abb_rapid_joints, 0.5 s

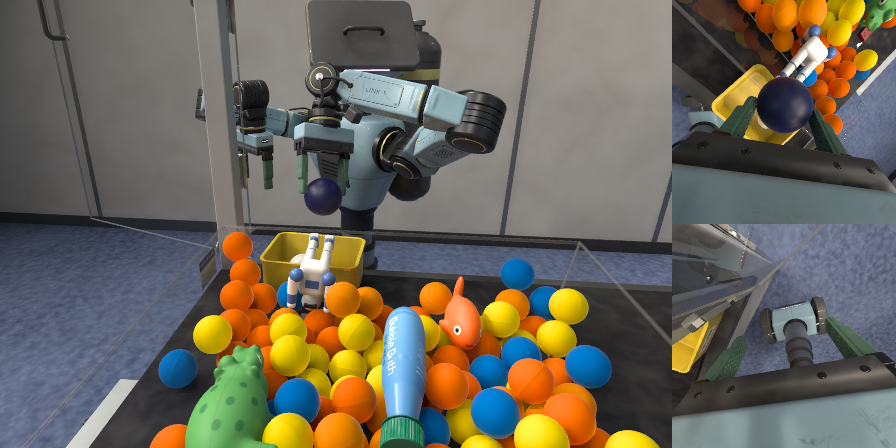R joints 106 13 -81 100 -72 100 -90, 356 10 1057, 0 0 -100, 0 -100 0, 110. L joints 138 60 -108 119 99 -105 -47, 381 327 1114, 26 28 -93, 96 -21 21, 74. Torso joints 212. Camera 895 1017 1390, -58 -72 -38, -78 62 0
T_ROB_R: MoveAbsJ [106.1,12.8,-80.5,99.5,-72.0,99.8,-90.4], vmax, fine, tool0;
T_ROB_R: g_MoveTo 110.0;
T_ROB_L: MoveAbsJ [137.6,59.8,-108.2,119.2,99.4,-104.5,-46.8], vmax, fine, tool0;
T_ROB_L: g_MoveTo 74.2;
Set_torso [212.5];

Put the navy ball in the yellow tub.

T_ROB_R: MoveAbsJ [106.1,12.7,-80.6,99.6,-72.1,99.8,-90.3], vmax, fine, tool0;
T_ROB_L: MoveAbsJ [131.9,60.1,-110.6,134.0,99.8,-100.6,-34.4], vmax, fine, tool0;
T_ROB_L: g_MoveTo 71.4;
